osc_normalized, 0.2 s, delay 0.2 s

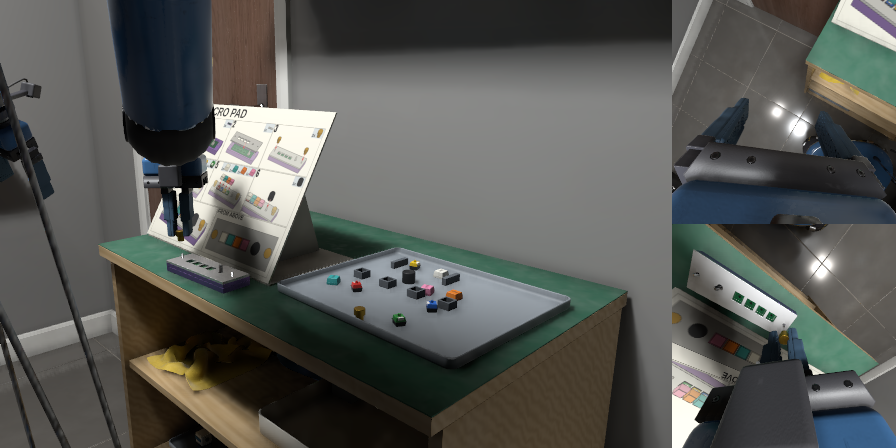R 498 74 75, 0 0 -100, -34 94 0, 14. L 445 349 148, 44 16 -88, -12 -96 -24, 94. Camera -311 -495 329, 91 32 -25, 33 -94 0

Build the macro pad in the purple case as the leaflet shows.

[0.006, -0.001, -0.017, 0.000, 0.000, 0.000, 1.00, 0.000, 0.001, 0.000, 0.000, 0.000, 0.000, -1.00]
